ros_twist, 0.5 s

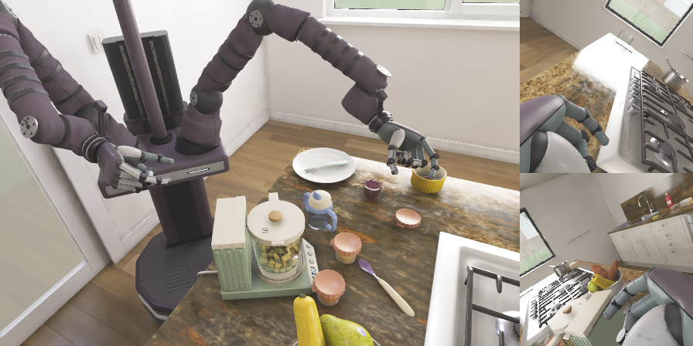R 531 39 225, 14 90 -41, 99 -11 9, 47, tips 15 -2 140, 15 85 141, 7 35 80, -9 32 70, -22 32 63. L 643 606 142, 84 -34 -43, -30 -94 16, 49, tips 16 3 139, 15 -87 141, 6 -35 79, -9 -33 70, -22 -31 62. Camera 1159 102 627, -79 19 -59, 28 96 -7

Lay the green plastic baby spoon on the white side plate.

right_twist: {linear: {x: 0.000, y: 0.000, z: 0.000}, angular: {x: 0.00, y: 0.00, z: 0.00}}
right_gripper: {position: 0.047}
right_thumb: {thumb_x: 0.000, thumb_y: 0.000, thumb_z: 0.000}
right_index: {index_x: 0.000, index_y: 0.000, index_z: 0.000}
right_middle: {middle_x: 0.000, middle_y: 0.000, middle_z: 0.000}
right_ring: {ring_x: 0.000, ring_y: 0.000, ring_z: 0.000}
right_little: {little_x: 0.000, little_y: 0.000, little_z: 0.000}
left_twist: {linear: {x: -0.082, y: -0.026, z: -0.046}, angular: {x: 0.61, y: 0.19, z: -1.15}}
left_gripper: {position: 0.049}
left_thumb: {thumb_x: 0.000, thumb_y: 0.000, thumb_z: 0.000}
left_index: {index_x: 0.000, index_y: 0.000, index_z: 0.000}
left_middle: {middle_x: 0.000, middle_y: 0.000, middle_z: 0.000}
left_ring: {ring_x: 0.000, ring_y: 0.000, ring_z: 0.000}
left_little: {little_x: 0.000, little_y: 0.000, little_z: 0.000}
